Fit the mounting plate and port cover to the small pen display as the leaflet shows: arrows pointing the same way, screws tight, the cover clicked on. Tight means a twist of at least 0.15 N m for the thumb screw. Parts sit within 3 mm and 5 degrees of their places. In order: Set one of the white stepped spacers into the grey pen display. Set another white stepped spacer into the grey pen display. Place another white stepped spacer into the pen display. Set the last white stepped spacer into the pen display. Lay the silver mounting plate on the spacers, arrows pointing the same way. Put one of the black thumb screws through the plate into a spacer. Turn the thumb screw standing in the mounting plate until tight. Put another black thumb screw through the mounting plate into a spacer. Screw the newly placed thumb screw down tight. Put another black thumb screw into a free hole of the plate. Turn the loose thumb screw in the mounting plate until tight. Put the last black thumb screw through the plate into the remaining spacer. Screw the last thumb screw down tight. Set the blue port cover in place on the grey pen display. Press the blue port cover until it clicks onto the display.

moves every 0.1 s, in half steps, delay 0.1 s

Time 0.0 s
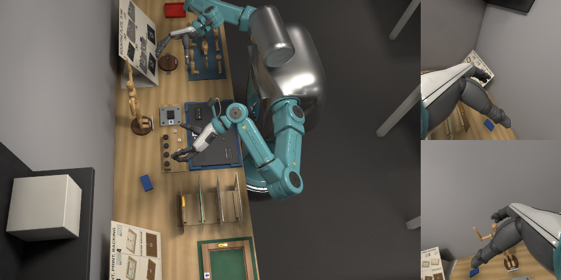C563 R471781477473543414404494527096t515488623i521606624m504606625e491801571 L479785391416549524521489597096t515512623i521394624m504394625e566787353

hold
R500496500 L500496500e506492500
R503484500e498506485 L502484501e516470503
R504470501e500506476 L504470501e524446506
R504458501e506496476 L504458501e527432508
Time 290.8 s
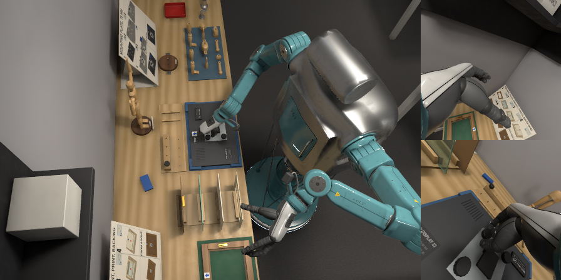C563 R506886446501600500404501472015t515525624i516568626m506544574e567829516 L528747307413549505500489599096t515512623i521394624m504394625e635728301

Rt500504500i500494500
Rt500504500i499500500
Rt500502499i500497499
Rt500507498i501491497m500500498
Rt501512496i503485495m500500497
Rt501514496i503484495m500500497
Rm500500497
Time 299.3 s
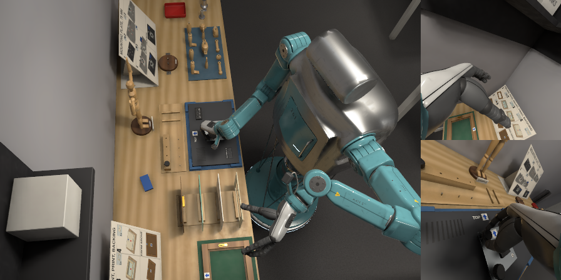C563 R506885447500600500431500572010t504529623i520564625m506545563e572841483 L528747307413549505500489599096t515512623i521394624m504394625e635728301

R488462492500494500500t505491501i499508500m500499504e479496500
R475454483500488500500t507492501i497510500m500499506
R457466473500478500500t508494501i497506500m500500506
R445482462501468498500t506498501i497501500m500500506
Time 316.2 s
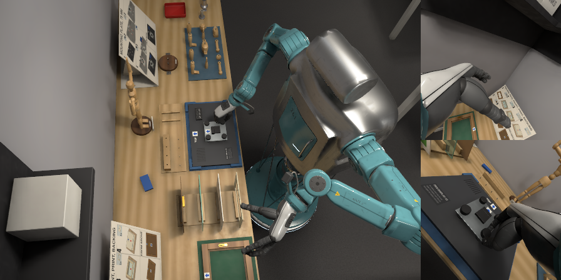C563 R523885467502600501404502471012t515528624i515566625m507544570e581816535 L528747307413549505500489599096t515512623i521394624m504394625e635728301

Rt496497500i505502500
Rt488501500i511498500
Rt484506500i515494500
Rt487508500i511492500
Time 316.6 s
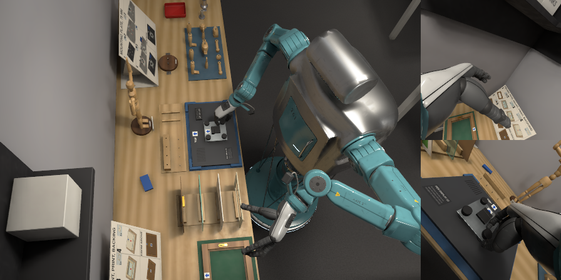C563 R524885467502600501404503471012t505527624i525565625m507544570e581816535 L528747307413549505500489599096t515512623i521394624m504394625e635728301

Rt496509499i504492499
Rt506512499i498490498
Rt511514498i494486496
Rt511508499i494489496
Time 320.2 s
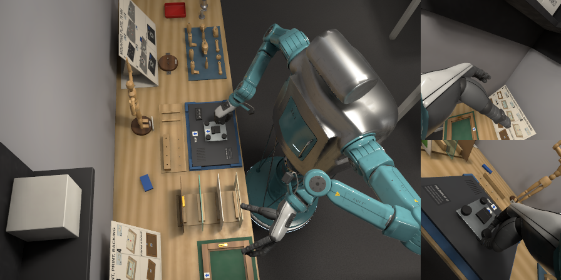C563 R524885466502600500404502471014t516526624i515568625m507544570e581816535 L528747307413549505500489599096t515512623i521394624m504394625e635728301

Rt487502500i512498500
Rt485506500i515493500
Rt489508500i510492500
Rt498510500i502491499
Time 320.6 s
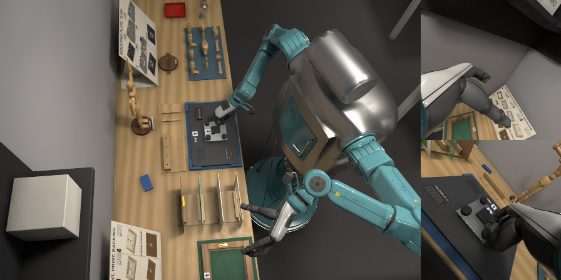C563 R523885467502600501404502472008t500530624i529562625m507544570e581816535 L527747307413549505500489599096t515512623i521394624m504394625e635728301

Rt507513499i496489497
Rt511514498i494486496
Rt511507499i495489497
Rt512506499i495490496
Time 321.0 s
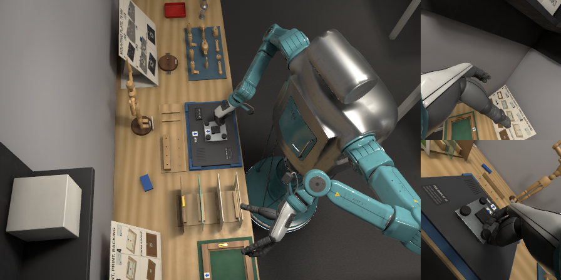C563 R523885467502600501404502472000t502538624i528559626m507544570e581816535 L527747307413549505500489599096t515512623i521394624m504394625e635728301

Ri494490496
Rt513507498i494489495
Rt514508497i494489495
Rt514509496i494488495
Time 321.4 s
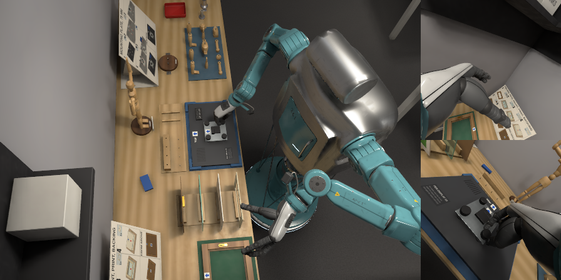C563 R523885467502600501404502472003t505534624i524561625m507544570e581816535 L527747307413549505500489599096t515512623i521394624m504394625e635728301

Rt514511496i494488495
Rt513512496
hold
Rt506497500i498502500
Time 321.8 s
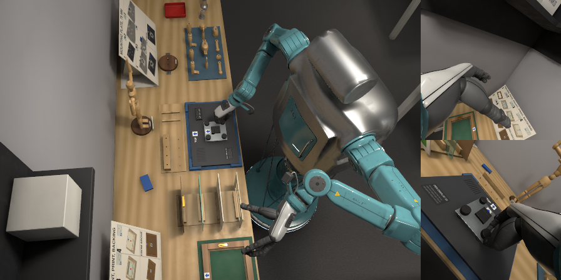C563 R523885467502600501404502472008t512531624i516563625m507544570e581816535 L528747307413549505500489599096t515512623i521394624m504394625e635728301

Rt505495500i499504500
Rt504495500i499505500
Rt497497500i503502500
Rt489500500i510499500
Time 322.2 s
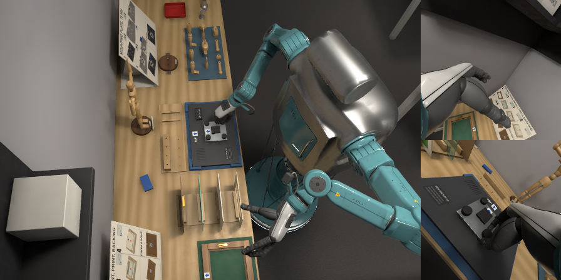C563 R524885466502600501404503471015t516526624i515568625m507544570e581816535 L528747307413549505500489599096t515512623i521394624m504394625e635728301

Rt484505500i514495500
Rt486507500i513493500
Rt495509500i506492499
Rt504512499i499490498
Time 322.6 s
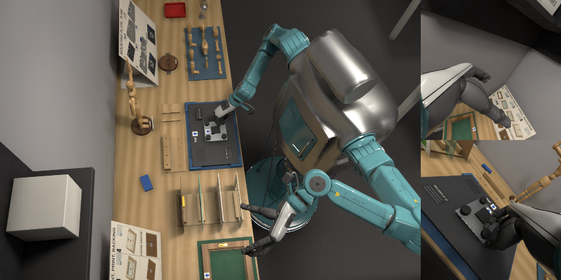C563 R523885467502600501404502472006t500532624i530561625m507544570e581816535 L527747307413549505500489599096t515512623i521394624m504394625e635728301

Rt510514498i494487496
Rt512508499
hold
Rt511505499i494490496
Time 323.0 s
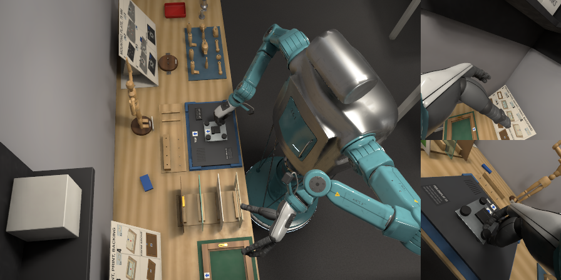C563 R523885467502600501404502472000t504538624i528559625m507544570e581816535 L527747307413549505500489599096t515512623i521394624m504394625e635728301

Rt511506498i494490496
Rt512507497i494490495
Rt512508497i494489495
Rt513510496i494488495
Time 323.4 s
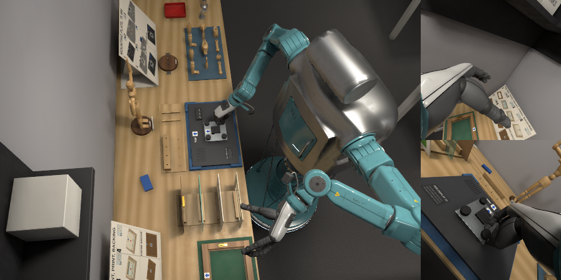C563 R523885467502600501404502472004t507534624i522562625m507544570e581816535 L527747307413549505500489599096t515512623i521394624m504394625e635728301

Rt512511496i495487496
Rt511513496
Rt506498500i498501500
Rt504496500i499503500
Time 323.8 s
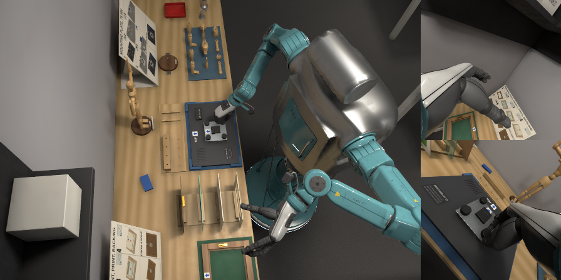C563 R523885467502600501404502472009t513530624i515564625m507544570e581816535 L528747307413549505500489599096t515512623i521394624m504394625e635728301

Rt504495500i500505500
Rt499496500i501503500
Rt492499500i507501500
Rt486503500i513496500
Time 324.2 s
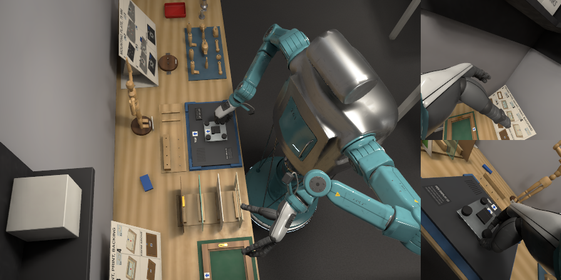C563 R524885466502600500404503471016t514525624i517568625m507544570e581816535 L528747307413549505500489599096t515512623i521394624m504394625e635728301

Rt485507500i515493500
Rt491508500i509492499
Rt500510499i501491498
Rt508513499i495488497
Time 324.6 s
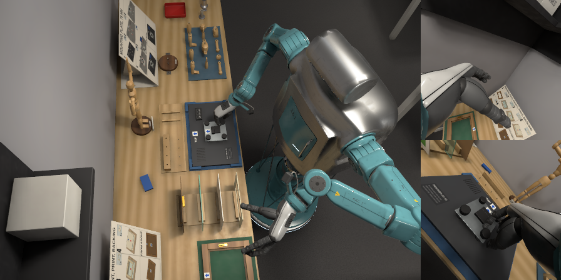C563 R523885467502600501404502472004t500533624i530560625m507544570e581816535 L527747308413549505500489599096t515512623i521394624m504394625e635728301

Rt510514498i493486496
Rt511507500i494489497
R504502498t512507499i495490496
Rt513507498i495490495
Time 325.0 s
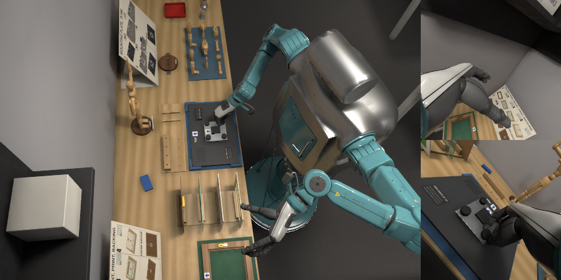C563 R523885467502600501404502472001t503536624i527560626m507544570e581816535 L527747307413549505500489599096t515512623i521394624m504394625e635728301

Rt513508497i494489495
Rt513509497i493489495
Rt514510496
Ri495487495
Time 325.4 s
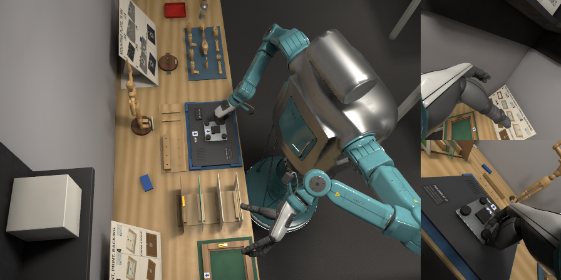C563 R523885467502600501404502471006t507532624i520562625m507544570e581816535 L527747307413549505500489599096t515512623i521394624m504394625e635728301

Rt512513496i497487496
Rt511514496
Rt506498500i499502500
Rt504495500i499505500
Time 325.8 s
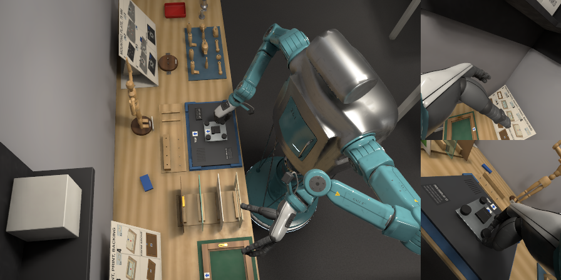C563 R523885467502600501404502472009t514530624i515564625m507544570e581816535 L528747307413549505500489599096t515512623i521394624m504394625e635728301

hold
Rt495497500i505502500
Rt488501500i511498500
Rt484505500i515494500
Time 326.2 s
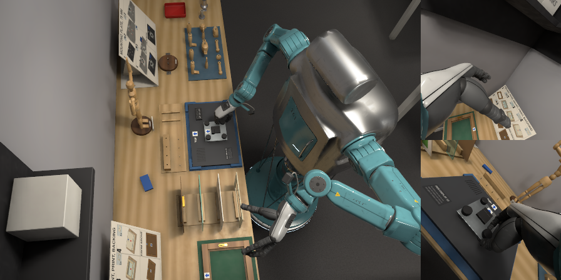C563 R524885466502600500404503471015t511525624i520568625m507544570e581817535 L528747307413549505500489599096t515512623i521394624m504394625e635728301

R500500500t488508500i511493500
Rt496509500i504492499
Rt506512499i498489498
Rt511514498i494486496
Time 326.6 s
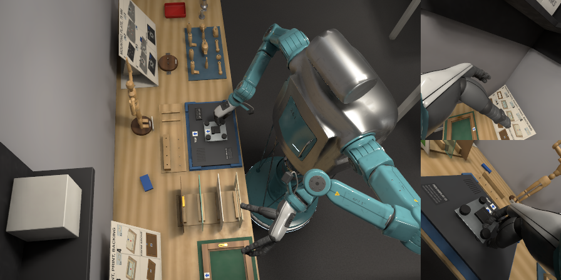C563 R523885467502600501404502472001t502535624i529560625m507544570e581816535 L527747307413549505500489599096t515512623i521394624m504394625e635728301

Rt511508499i494489496
Rt511506499
Rt512506499i494490496
Rt513507498
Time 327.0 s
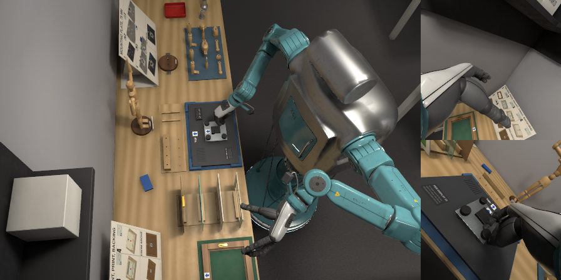C563 R523885467502600501404502472001t503536624i526560625m507544570e581816535 L527747307413549505500489599096t515512623i521394624m504394625e635728301

Rt514508497i494489495
Ri494488495
Rt514510496i494488495
Rt512511496
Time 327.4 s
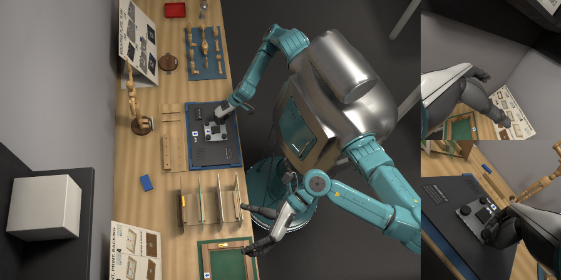C563 R523885467502600501404502472006t509533624i519562625m507544570e581816535 L527747307413549505500489599096t515512623i521394624m504394625e635728301

Rt511513496i498487496
Rt507498500i498501500
Rt505495500i498504500
Rt504494500i499505500
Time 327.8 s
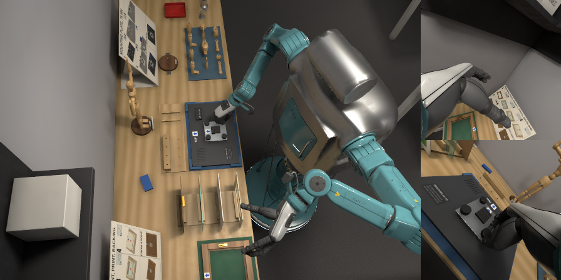C563 R523885467502600501404502471011t515528624i515566626m507544570e581816535 L528747307413549505500489599096t515512623i521394624m504394625e635728301

Rt498496500i502503500
Rt491499500i509500500
Rt485504500i514496500
Rt486508500i514493500
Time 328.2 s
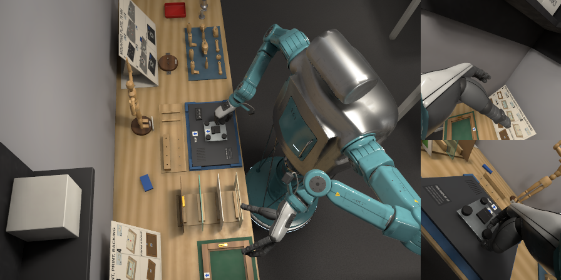C563 R524885466502600500404503471015t508526624i523567626m507544570e581817535 L528747307413549505500489599096t515512623i521394624m504394625e635728301

Rt492509500i507492499
Rt502511499i500490498
Rt509514498i494487496
Rt510513498i493486496
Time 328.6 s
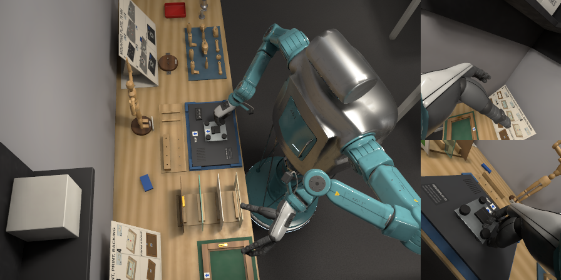C563 R523885467502600501404502472000t502537624i529559625m507544570e581816535 L527747307413549505500489599096t515512623i521394624m504394625e635728301

Rt511506500i495489497
Rt511505499i495490496
Rt512506498i494490495
Rt513507498
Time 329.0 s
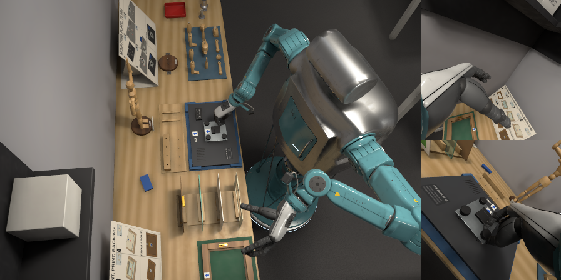C563 R523885467502600501404502472001t504536624i525560625m507544570e581816535 L527747307413549505500489599096t515512623i521394624m504394625e635728301

Rt513508497i494489495
Rt514510496i495488495
Ri495487495
Rt512512496i497486496
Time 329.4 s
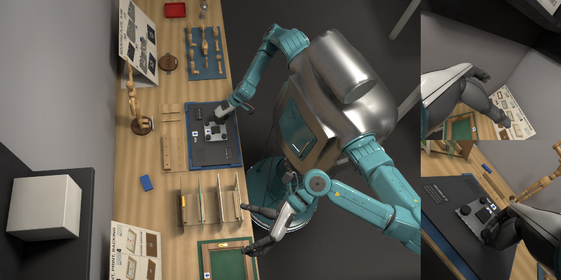C563 R523885467502600501404502472007t509532624i518563625m507544570e581816535 L527747307413549505500489599096t515512623i521394624m504394625e635728301

hold
Rt506497500i499503500
Rt505494500i500505500
Rt502495500
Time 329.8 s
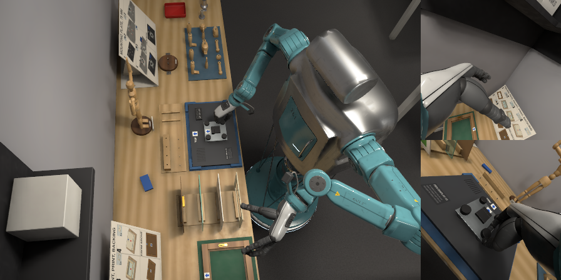C563 R523885467502600501404502471012t516528624i515566625m507544570e581816535 L528747307413549505500489599096t515512623i521394624m504394625e635728301

Rt494497500i506502500
Rt487502500i512497500
Rt484506500i514494500
Rt489508500i510492499
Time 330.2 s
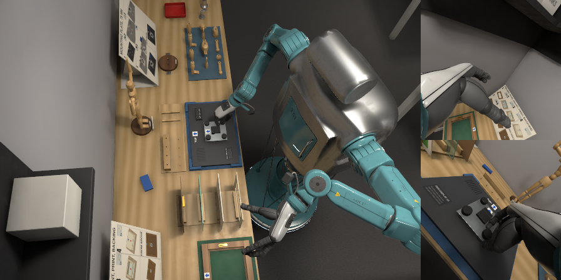C563 R523885467502600501404502472012t504527624i526565625m507544570e581817535 L528747307413549505500489599096t515512623i521394624m504394625e635728301

Rt498510500i502491499
Rt507513499i496489497
Rt511514498i494486496
Rt511507499i495489497
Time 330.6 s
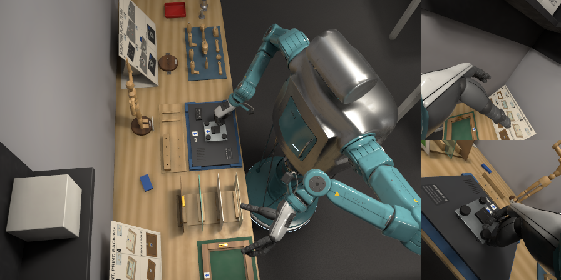C563 R523885467502600501404502472000t502537624i528559625m507544570e581817535 L527747307413549505500489599096t515512623i521394624m504394625e635728301

Rt512506499
Ri494490496
Rt512507498i493489495
Rt513508497i493489495
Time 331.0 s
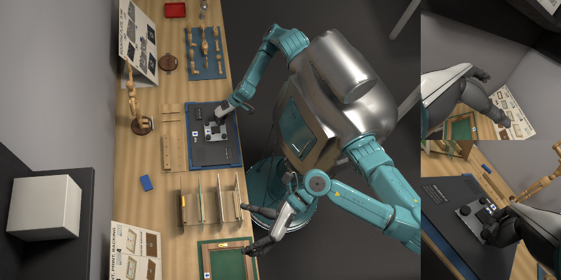C563 R523885467502600501404502472002t504535624i525561626m507544570e581816535 L527747307413549505500489599096t515512623i521394624m504394625e635728301

Rt514510496i494488495
Rt514511496i495488495
Rt513513496
hold
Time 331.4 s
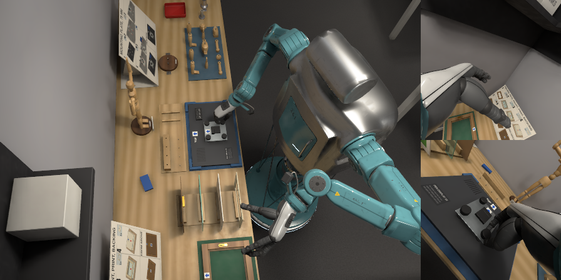C563 R523885467502600501404502472008t511531624i516563625m507544570e581816535 L527747307413549505500489599096t515512623i521394624m504394625e635728301

Rt506498500i499501500
Rt504495500i499504500
Rt504494500i500505500
Rt497497500i503503500
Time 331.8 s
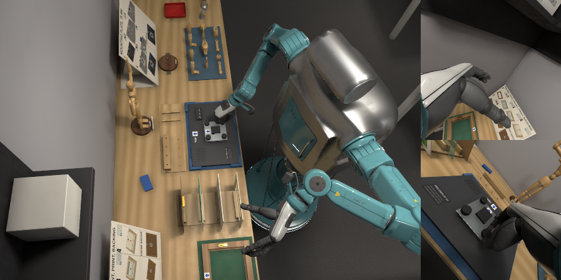C563 R524885466502600500404502471014t516527624i515567625m507544570e581816535 L528747307413549505500489599096t515512623i521394624m504394625e635728301

Rt490500500i510499500
Rt485505500i514495500
Rt486508500i513493500
Rt494509500i505492499
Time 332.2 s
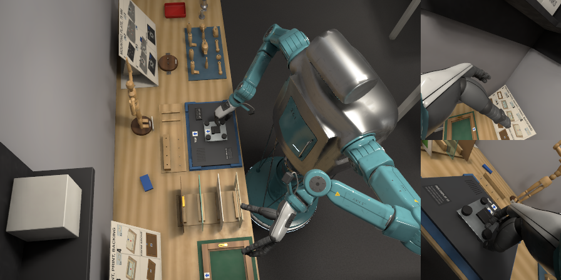C563 R523885467502600501404502472009t502529624i528563625m507544570e581816535 L528747307413549505500489599096t515512623i521394624m504394625e635728301

Rt504512499i499490498
Rt510514498i494487496
Rt512508499i494488497
hold
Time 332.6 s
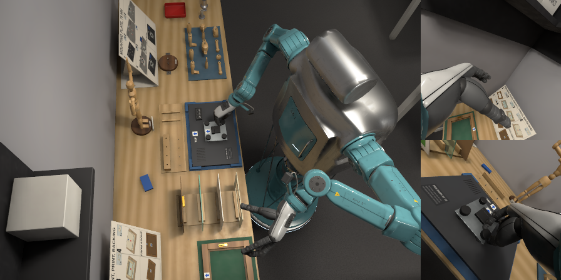C563 R523885467502600501404502472000t503539624i528559625m507544570e581817535 L527747307413549505500489599096t515512623i521394624m504394625e635728301

Rt511505499i495490496
Rt511505498i495490495
Rt512506498i494490495
Rt513507497i494489495
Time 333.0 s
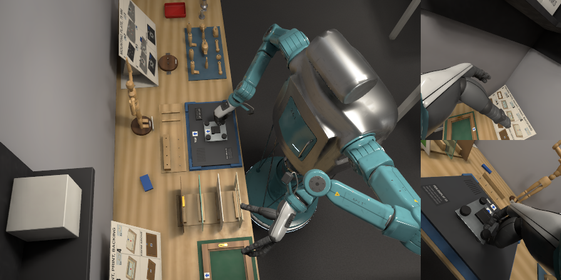C563 R523885467502600501404502472001t505536623i524561625m507544570e581816535 L527747307413549505500489599096t515512623i521394624m504394625e635728301

Rt513509497i494488496
Rt513510496i495487495
Rt512512496i498487496
Rt507497500i498501500
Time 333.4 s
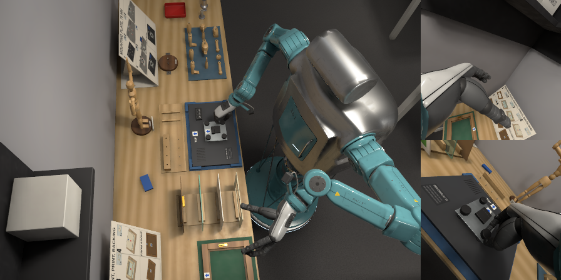C563 R523885467502600501404502472007t512531624i516563625m507544570e581816535 L527747307413549505500489599096t515512623i521394624m504394625e635728301

Rt505496500i499503500
Rt504495500i499505500
Rt500496500i501503500
Rt492499500i507501500
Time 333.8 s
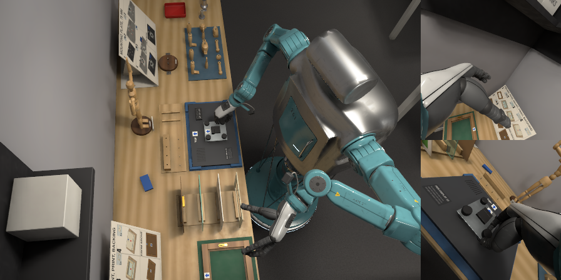C563 R524885466502600500404503471015t516526624i515568625m507544570e581817535 L528747307413549505500489599096t515512623i521394624m504394625e635728301

Rt486503500i513497500
Rt484507500i514493500
Rt491508500i509492499
Rt500510499i501490498
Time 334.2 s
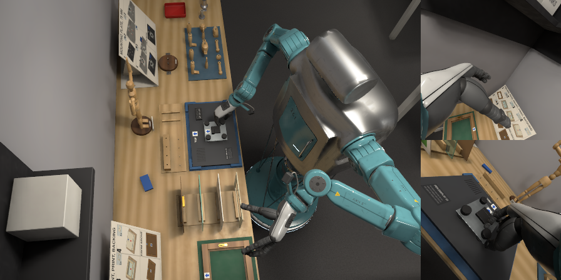C563 R523885467502600501404502472007t500531624i529562625m507544570e581816535 L527747307413549505500489599096t515512623i521394624m504394625e635728301

Rt509513499i496488497
Rt511514498i493486496
Rt511507500i494489497
Rt511506499
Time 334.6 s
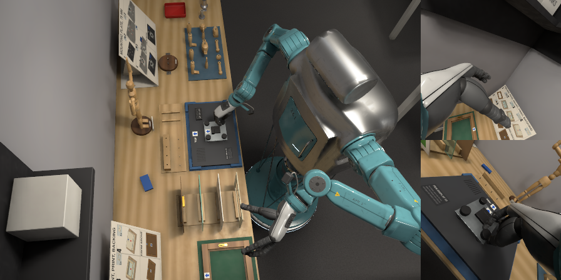C563 R523885467502600501404502472000t503538624i527559626m507544570e581817535 L527747307413549505500489599096t515512623i521394624m504394625e635728301

Rt512506498i495490495
Rt513507497i494489495
R505502497t513508497i493489495
Rt514509496i494488495
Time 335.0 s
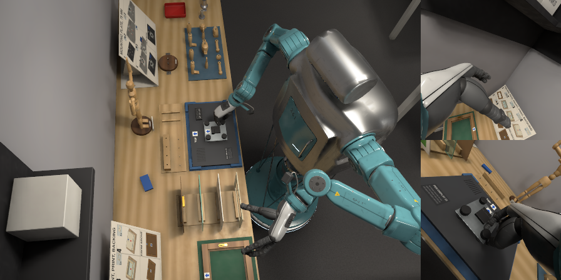C563 R523885467502600501404502472004t506533624i523562625m507544570e581816535 L527747307413549505500489599096t515512623i521394624m504394625e635728301

Rt513511496i495487495
Rt512513496
hold
Rt506498500i499502500
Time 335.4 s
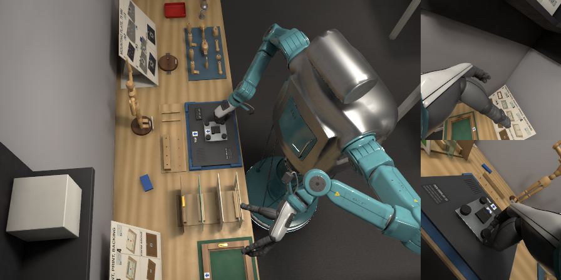C563 R523885467502600501404502472008t512530624i516563625m507544570e581816535 L528747307413549505500489599096t515512623i521394624m504394625e635728301

Rt505495500i499505500
Rt503495500i499505500
Rt496497500i505502500
Rt488501500i511498500
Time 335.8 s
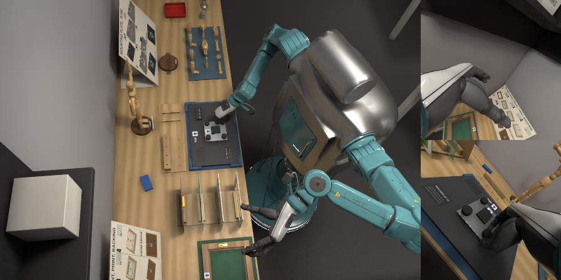C563 R524885466502600501404503471015t515526624i516568625m507544570e581817535 L528747307413549505500489599096t515512623i521394624m504394625e635728301

Rt484506500i514494500
Rt488508500i511493500
Rt496509500i504492499
Rt506512499i498489498
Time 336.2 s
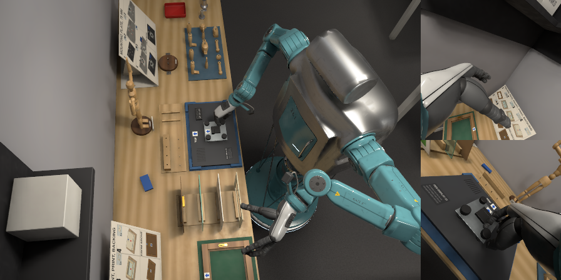C563 R523885467502600501404502472005t500532624i529561625m507544570e581816535 L527747308413549505500489599096t515512623i521394624m504394625e635728301

Rt511514498i494486496
Rt511508499i494489496
Rt511506499
Rt512506499i494490496
